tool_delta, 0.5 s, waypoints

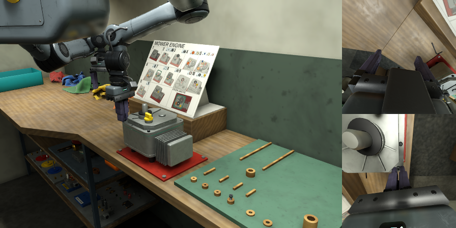R -191 376 1021, 0 100 0, -63 0 -77, 9. L -304 328 1286, 0 100 0, 94 0 -35, 94. Base. Camera 521, -1 34 94, 100 4 0

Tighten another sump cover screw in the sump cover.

R500500500500500495515 L500500500 B500500500
